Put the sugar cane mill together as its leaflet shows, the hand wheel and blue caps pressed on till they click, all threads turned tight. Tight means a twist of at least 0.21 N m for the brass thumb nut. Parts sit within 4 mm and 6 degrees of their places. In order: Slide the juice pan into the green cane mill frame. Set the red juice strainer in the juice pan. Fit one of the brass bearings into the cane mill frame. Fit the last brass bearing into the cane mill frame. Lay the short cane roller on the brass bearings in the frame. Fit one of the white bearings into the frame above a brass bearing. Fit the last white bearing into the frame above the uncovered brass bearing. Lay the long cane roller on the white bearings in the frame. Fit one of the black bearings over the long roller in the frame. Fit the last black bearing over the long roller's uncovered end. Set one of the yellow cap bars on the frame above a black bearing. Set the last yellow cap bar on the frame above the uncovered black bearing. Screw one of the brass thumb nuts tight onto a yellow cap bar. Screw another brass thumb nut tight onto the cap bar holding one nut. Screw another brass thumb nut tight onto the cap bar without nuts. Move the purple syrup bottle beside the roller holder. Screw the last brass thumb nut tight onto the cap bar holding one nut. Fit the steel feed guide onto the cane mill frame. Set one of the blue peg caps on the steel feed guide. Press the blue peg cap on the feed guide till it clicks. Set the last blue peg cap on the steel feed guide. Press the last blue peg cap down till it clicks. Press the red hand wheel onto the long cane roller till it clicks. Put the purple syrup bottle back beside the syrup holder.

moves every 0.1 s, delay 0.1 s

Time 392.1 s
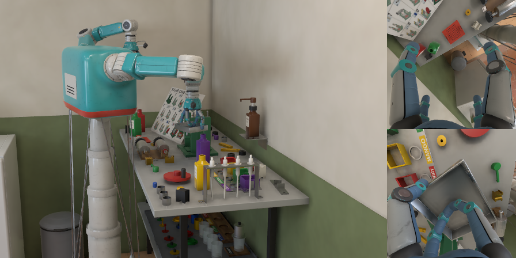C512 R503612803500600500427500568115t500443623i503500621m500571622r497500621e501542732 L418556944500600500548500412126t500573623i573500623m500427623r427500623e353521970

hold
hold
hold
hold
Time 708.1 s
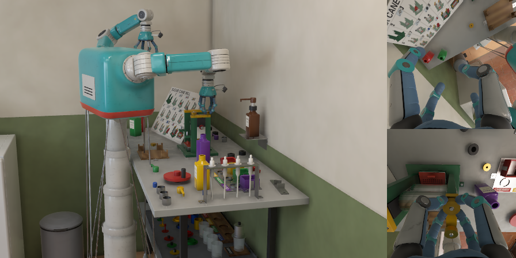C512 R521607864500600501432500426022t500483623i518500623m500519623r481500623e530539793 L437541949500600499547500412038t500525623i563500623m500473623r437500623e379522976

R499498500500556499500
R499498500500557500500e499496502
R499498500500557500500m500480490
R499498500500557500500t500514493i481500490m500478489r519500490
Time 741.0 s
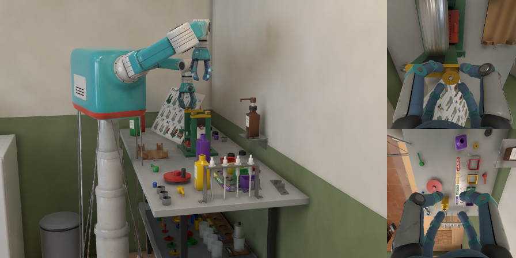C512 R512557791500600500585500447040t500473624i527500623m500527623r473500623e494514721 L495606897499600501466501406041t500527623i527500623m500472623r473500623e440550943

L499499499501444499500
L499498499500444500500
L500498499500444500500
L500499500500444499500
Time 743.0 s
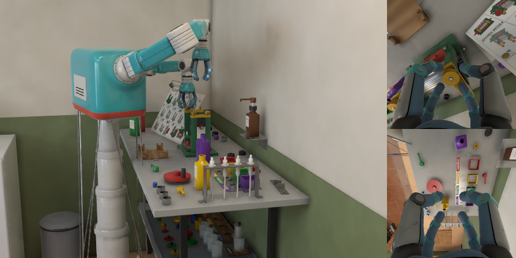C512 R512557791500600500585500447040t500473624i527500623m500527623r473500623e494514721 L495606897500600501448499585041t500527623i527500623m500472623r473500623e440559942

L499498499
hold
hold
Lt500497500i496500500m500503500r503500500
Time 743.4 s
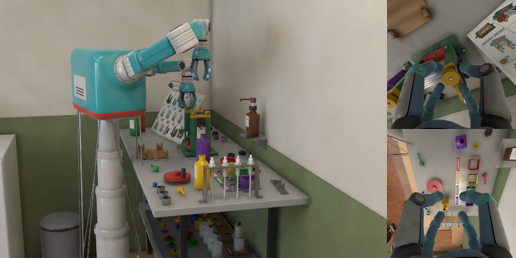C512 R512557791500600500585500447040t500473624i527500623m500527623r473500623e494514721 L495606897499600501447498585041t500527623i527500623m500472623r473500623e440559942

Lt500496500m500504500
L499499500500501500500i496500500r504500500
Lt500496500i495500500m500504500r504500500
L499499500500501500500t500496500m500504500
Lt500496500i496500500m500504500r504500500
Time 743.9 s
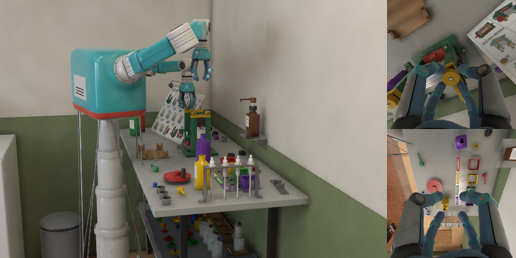C512 R512557791500600500585500447040t500473624i527500623m500527623r473500623e494514721 L495606897499600501448498585032t500522623i522500623m500477623r477500623e440559942

L500499499500501499500t500496500i495500500m500504500
L500498499500505499500t500496500i495500500m500502500r504500500
L499499500500526500500t500496500i501500500m500499500r504500500
L499499500500547501500t500499500i498500499m500501500r501500500
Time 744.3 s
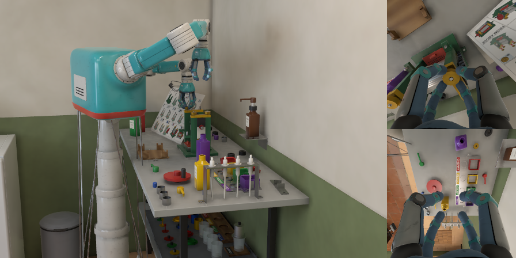C512 R512557791500600500585500447040t500473624i527500623m500527623r473500623e494514721 L495606897500600501455499589026t500519623i519500624m500479623r480500623e440559942

L500499500500558501500t500494497i489500495m500511496r509500496
L499499499500560500500t500490494i481500491m500520491r516500492
L499498499500560500500t500489494i481500491r517500492
L499498499500560500500r516500492
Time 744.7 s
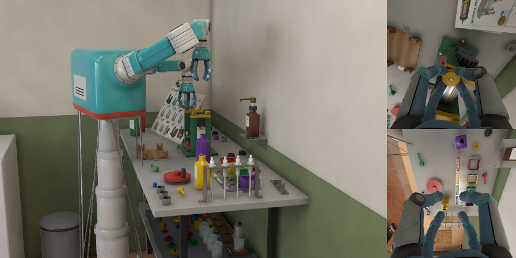C512 R512557791500600500585500447040t500473624i527500623m500527623r473500623e494514721 L496606897500600501537499593023t500517622i518500623m500481623r481500623e440556942

L499498499500561500500i483500492
L498498499500561501500
L498498499500561501500t500488494i481500490m500519490r518500490
L498498499500561500500t500487493i479500488m500521488r521500488
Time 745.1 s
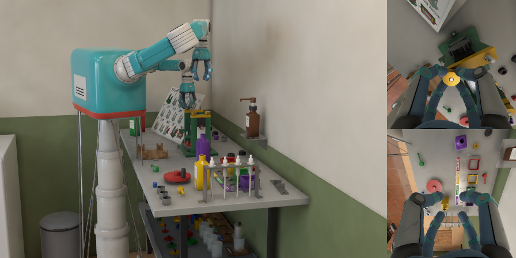C512 R512557791500600500585500447040t500473624i527500623m500527623r473500623e494514721 L496606897499600501596500529023t500517622i517500623m500481623r481500623e440553942

L498498500500560500500t500485492i477500487m500523487r522500487
L498498500500561500500
L498498500500561501500
L497498500500561501500
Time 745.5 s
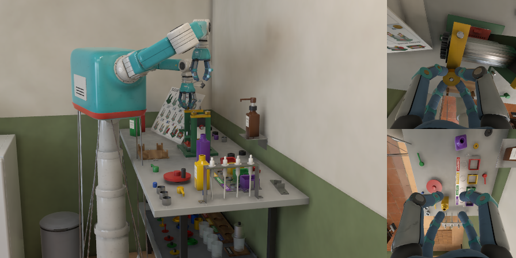C512 R512557791500600500585500447040t500473624i527500623m500527623r473500623e494514721 L496606896500600501582501443022t500517622i517500623m500481622r482500622e440551943

L497498501500560500500
L497498501500561500500
L498498501501560501500
L498498501501560501500
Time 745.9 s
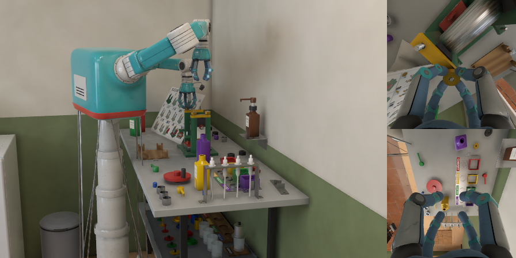C512 R512557791500600500585500447040t500473624i527500623m500527623r473500623e494514721 L496606896500600501506501400022t500517622i517500623m500481622r482500622e441550943

L498498501500560501500
L498498502500560501500
L498498502500561501500
L499498501500561500500
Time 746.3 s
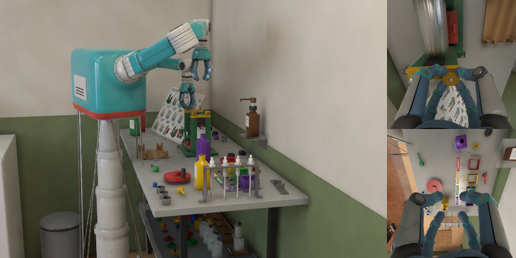C512 R512557791500600500585500447040t500473624i527500623m500527623r473500623e494514721 L496606896500600501427501432022t500517622i517500623m500481623r482500622e441549943

L499498501500561500500
L499498501501560500500
L499498501501560501500
L500498501500556501500
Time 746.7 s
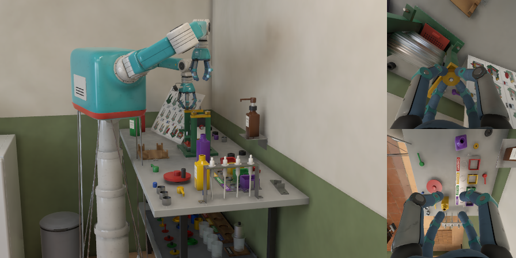C512 R512557791500600500585500447040t500473624i527500623m500527623r473500623e494514721 L495606896500600502401500515022t500517622i517500623m500481623r482500622e441548943

L500498501500536500500t500490495i484499492m500516492r515499493
L499498500500514500500t500489494i481499490m500519490r517499491
Lt500487493i479499488m500521488r520499489
Lt500485492i477499487m500523487r522499488
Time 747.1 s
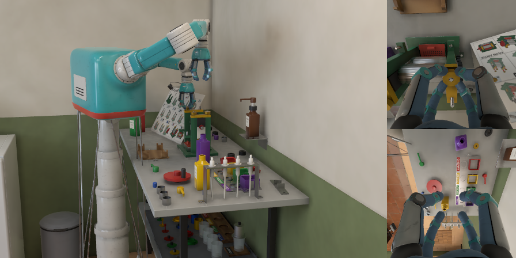C512 R512557791500600500585500447040t500473624i527500623m500527623r473500623e494514721 L495606896499600501417499555023t500517622i517500623m500481623r482500622e441548943

Lt500491495i485500492m500515492r514500493
Lt500497499i495500498m500505498r505500498
Lt500501500i501500500m500499500r499500500
L500498500501499500500t500502500i502500500m500498500r498500500
Lt500503500i503500500m500497500r497500500
L499499500500499499500t500504500i504500500m500496500r496500500
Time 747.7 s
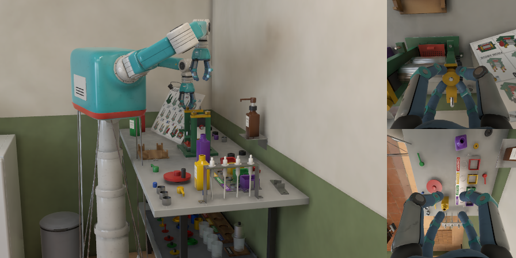C512 R512557791500600500585500447040t500473624i527500623m500527623r473500623e494514721 L496606897499600502416498554028t500520623i521500623m500478623r479500622e441547942

L499499500500495499500t500507500i508500499m500494500r494500500
L499499500500476500500i506500500m500496500
L499499499500456500500m500497500
L499499499500446499500t500502500
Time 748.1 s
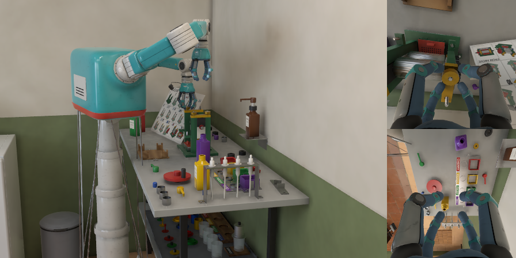C512 R512557791500600500585500447040t500473624i527500623m500527623r473500623e494514721 L496606897500600502403499523039t500526623i527500623m500474623r474500622e441548943

L499499499500444499500e500505500
L499498500500444500500
L500499500500444500500
L500498499500444499500
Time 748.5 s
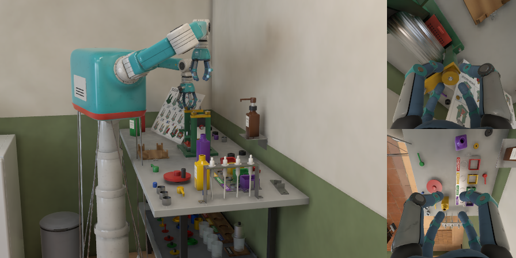C512 R512557791500600500585500447040t500473624i527500623m500527623r473500623e494514721 L496606897499600502418501443040t500527623i527500623m500473623r474500623e441549943

L499499499500444499500
L499499500500444499500
L499499500500444499500
L499498500500444499500
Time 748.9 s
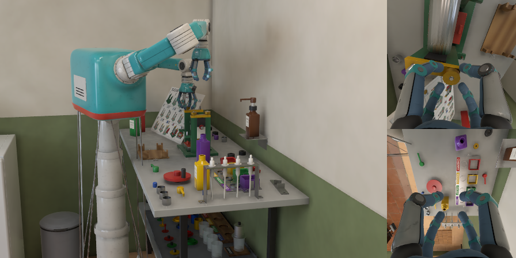C512 R512557791500600500585500447040t500473624i527500623m500527623r473500623e494514721 L496606897500600501486501401040t500527623i527500623m500473623r474500623e440550943

L499498500500444500500e500506499
L499499500500444500500
L499499499500444499500
L499499499501444499500
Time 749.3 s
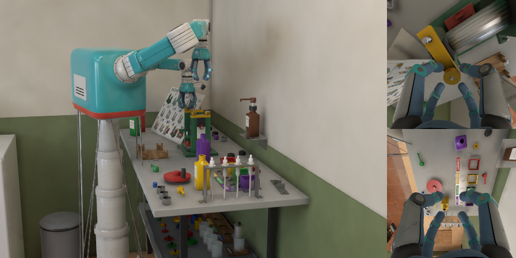C512 R512557791500600500585500447040t500473624i527500623m500527623r473500623e494514721 L495606897500600501564501423040t500527623i527500623m500473623r474500623e440552943

L500498500500443499500
L500498500500444499500
L499499500500444500500
L499499499500444500500
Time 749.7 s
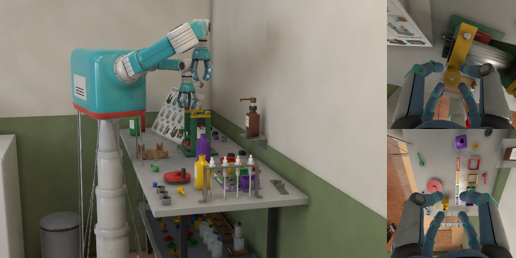C512 R512557791500600500585500447040t500473624i527500623m500527623r473500623e494514721 L496606897500600502600500496040t500527623i527500623m500473623r474500623e440553943

L499499499500444500500
L499498499500443499500
L500498500500443499500
L500499500500444499500
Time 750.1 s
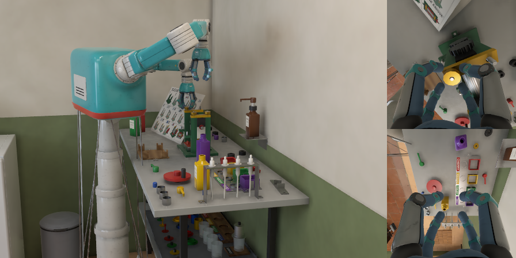C512 R512557791500600500585500447040t500473624i527500623m500527623r473500623e494514721 L496606897500600501569499572040t500527623i527500623m500473623r474500623e440555943

L499499499500445500500
L499499499500445500500
L499498500500443500500
L499499500500444499500e500510498
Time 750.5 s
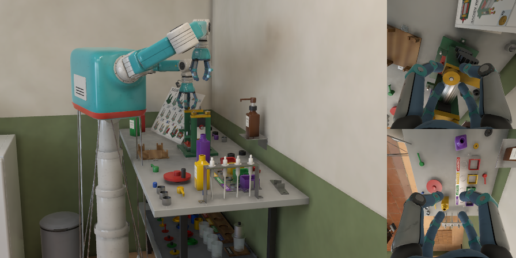C512 R512557791500600500585500447040t500473624i527500623m500527623r473500623e494514721 L496606897500600501494499600040t500527623i527500623m500473623r474500623e440556942

L500499500500448499500
L499499500500467500500
hold
L499498499
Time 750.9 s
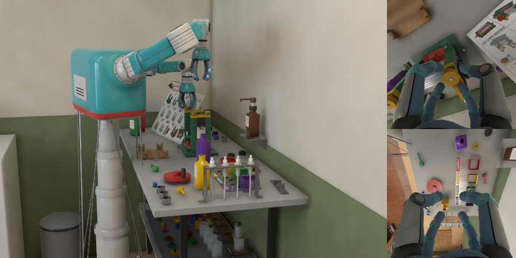C512 R512557791500600500585500447040t500473624i527500623m500527623r473500623e494514721 L495606897500600502447499585040t500527623i527500623m500473623r474500623e440559942

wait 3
Lt500496500i495500500m500504500r504500500
hold
L500499500500501500500i495500500m500504500
Lt500496500i495500500m500505500r504500500
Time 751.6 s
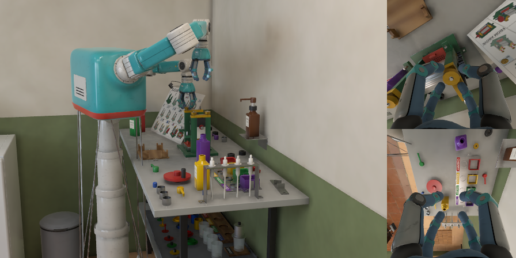C512 R512557791500600500585500447040t500473624i527500623m500527623r473500623e494514721 L495606897500600502447499585034t500524623i523500623m500476623r476500623e440559942

L499499499500501500500t500496500i495500500
L499498499i495500500m500505500r504500500
L499498500500501500500t500496500i494500499m500505500r504500500
L499499500500505500500t500498500i500500499m500505500
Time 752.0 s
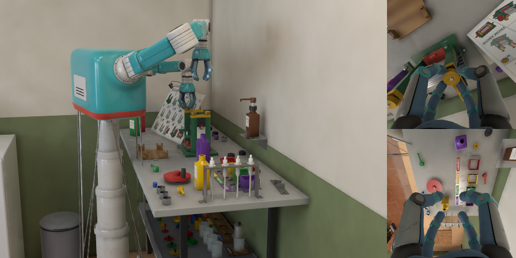C512 R512557791500600500585500447040t500473624i527500623m500527623r473500623e494514721 L495606897499600501449498586027t500520623i519500624m500480623r480500623e440559942

L499499500500524500500t500497499i494500498m500505498r504500499
L499499500500544500500t500491496i484500493m500514493r513500494
L499499500500554500500t500489494i481500490m500518490r516500491
L499499500500555500500i482500491
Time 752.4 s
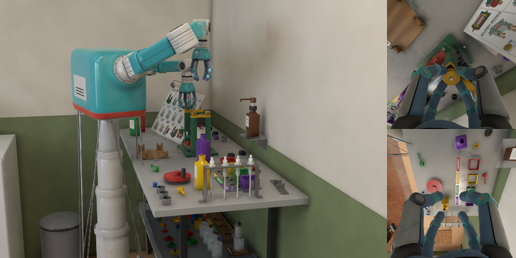C512 R512557791500600500585500447040t500473624i527500623m500527623r473500623e494514721 L496606896500600501490499600023t500518623i518500623m500482623r481500623e440557942

L499498500500556500500r515500492
L499498500500556500500m500516492r515500493
L499498500501556501500
L499498500501556501500i484500492
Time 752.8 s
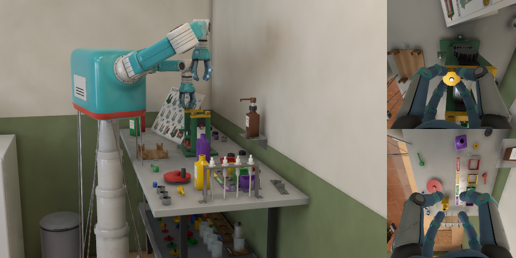C512 R512557791500600500585500447040t500473624i527500623m500527623r473500623e494514721 L496606897500600501567499574023t500518622i517500623m500482623r481500622e440555942

L499498500500556500500t500490495i483500491m500517491r516500492
L499498500499556500500i484500492m500516492r515500493
L499498500500556501500
L499498500500556501500i483500491m500517491r516500492
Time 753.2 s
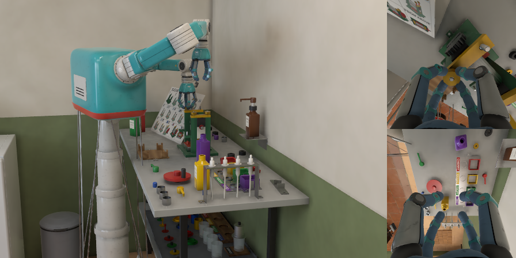C512 R512557791500600500585500447040t500473624i527500623m500527623r473500623e494514721 L496606897500600501600500501023t500518622i517500623m500482623r481500622e440553942

L499498500500556500500t500488494i480500489m500519489r519500490
L499498500500556500500t500489495i483500491m500517491r516500492
L499498500500556500500t500490496i484500492m500516492r515500493
L499498500500557501500t500489495i483500491m500517491r516500492
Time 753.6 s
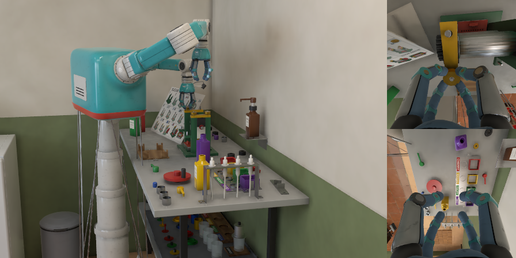C512 R512557791500600500585500447040t500473624i527500623m500527623r473500623e494514721 L496606897500600502568501426022t500518622i517500623m500482623r482500622e440551943

L499498500500556501500t500490495i484500492m500515492r515500493
L499499500500556501500t500489494i483500491m500516491r516500492
L498498500500556500500t500490495i484500492m500515492r515500493
L498498500500556500500
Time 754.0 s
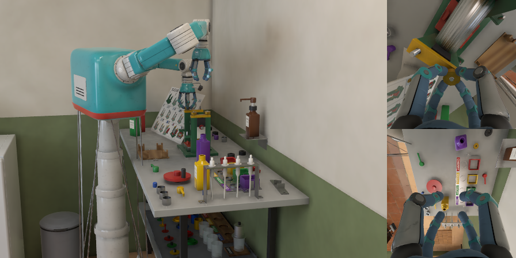C512 R512557791500600500585500447040t500473624i527500623m500527623r473500623e494514721 L496606896500600502480502402022t500518622i518500623m500482623r482500622e440550943

L499499500500556501500t500489494i481500490m500518490r517500491
L499498500500556501500t500487494i479500489m500520489r519500490
L499498500500556501500t500485492i477500487m500522487r521500488
L499499500500556500500t500488494i480500490m500519490r518500491
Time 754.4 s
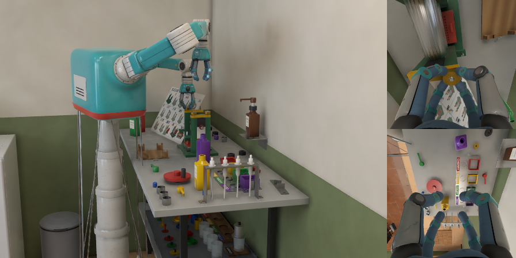C512 R512557791500600500585500447040t500473624i527500623m500527623r473500623e494514721 L496606896500600501420501440022t500518622i518500623m500482622r482500622e441549943

L499498500500557500500t500486493i478500488m500521488r520500489
L499498500500556500500t500488494i480500490m500519490r518500491
L499499500500556501500t500491496i484500492m500516492r514500493
L499498500500552501500
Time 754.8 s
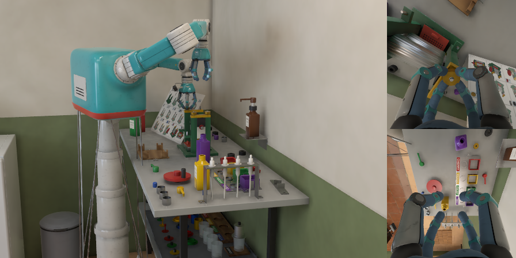C512 R512557791500600500585500447040t500473624i527500623m500527623r473500623e494514721 L496606896500600501404499528022t500518622i518500623m500482622r482500622e441548943

L499498500501534500500
Lt500490495
L499498500500502500500
hold
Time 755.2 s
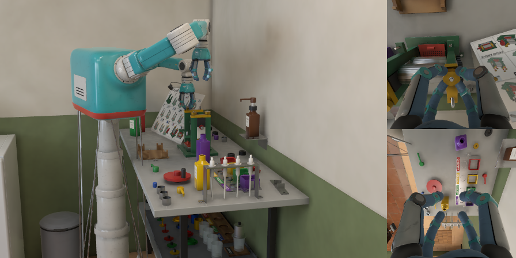C512 R512557791500600500585500447040t500473624i527500623m500527623r473500623e494514721 L496606896500600502417499556023t500518622i518500623m500482623r482500622e441548943

Lt500489495i483501491m500517491r516501492
Lt500493497i488500495m500512495r511500495
Lt500497499i496500498m500504498r504500498
L499499500500499500500t500501500i501500500m500499500r499500500
Lt500502500i502500500m500498500r498500500
L499499500500499500500t500503500i503500500m500497500r497500500
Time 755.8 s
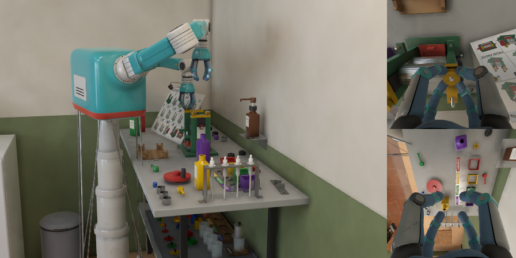C512 R512557791500600500585500447040t500473624i527500623m500527623r473500623e494514721 L496606896499600501416499555025t500519623i519500623m500480623r480500622e441548943

Lt500504500i504500500m500496500r496500500
L499499500500495500500t500506500i507500500m500494500r494500500
L499498499500476499500
L499498499500456499500t500504500m500496500
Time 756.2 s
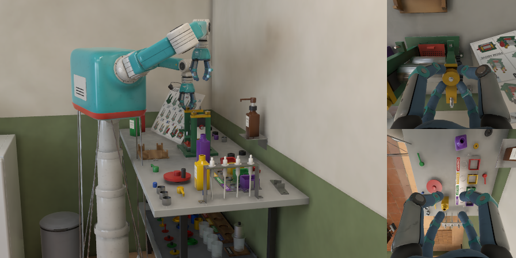C512 R512557791500600500585500447040t500473624i527500623m500527623r473500623e494514721 L496606897499600501412499548035t500524623i524500623m500476623r476500622e441548943

L499499500500447500500r498500501
L500499500500444500500
L500499499501444499500e500506499
L499499499501444499500
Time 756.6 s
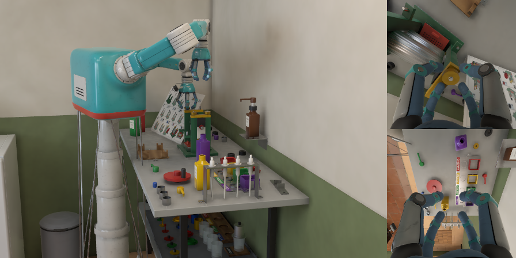C512 R512557791500600500585500447040t500473624i527500623m500527623r473500623e494514721 L496606897500600501404500472040t500527623i527500623m500473623r473500623e441549943

L499499499500443499500
L499498500500444499500
L499498500500444500500
L499499500500445500500
